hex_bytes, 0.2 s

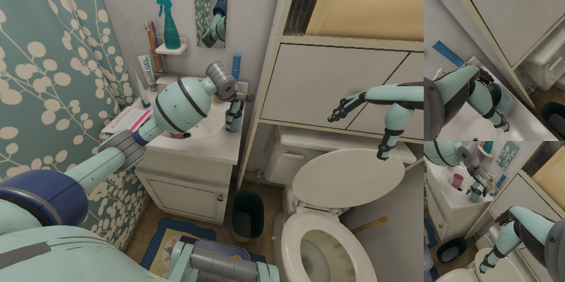R 309 244 244, 1 100 0, -30 1 95, 96, tips 15 -12 123, 21 106 124, 4 106 125, -13 107 122. L 83 383 470, 0 100 0, -46 0 -89, 96, tips 15 12 123, 21 -104 124, 4 -106 125, -12 -106 122. Camera 1263, 0 74 68, 100 0 0

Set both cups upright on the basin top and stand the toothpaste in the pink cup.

800800800800800800000800800800800800800800800800800800800807804759800800800004800800800800800800800800800800800800
